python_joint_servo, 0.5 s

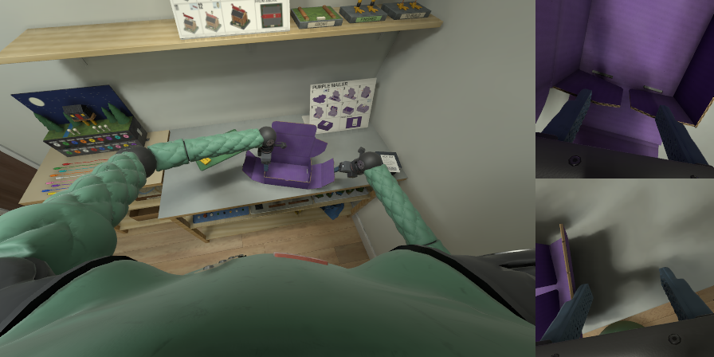R joints -6 37 -7 110 37 -73 24, 630 -415 90, 37 14 -92, -9 -98 -18, 76. L joints 55 24 -86 91 57 -80 -27, 704 -19 88, 1 0 -100, -99 11 -1, 73. Torso joints 945. Base. Camera 128 -6 888, 51 -2 -86, -3 -100 0
right.servo_j([-0.101, 0.650, -0.114, 1.918, 0.651, -1.276, 0.421])
right.gripper.move(0.076)
left.servo_j([0.958, 0.415, -1.502, 1.586, 0.986, -1.397, -0.477])
left.gripper.move(0.073)
torso.move(0.945)
base.move(0.000, 0.000, 0.000)

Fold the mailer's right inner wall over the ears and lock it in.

right.servo_j([-0.002, 0.608, -0.232, 2.025, 0.400, -1.519, 0.594])
left.servo_j([0.952, 0.412, -1.505, 1.578, 0.988, -1.393, -0.482])
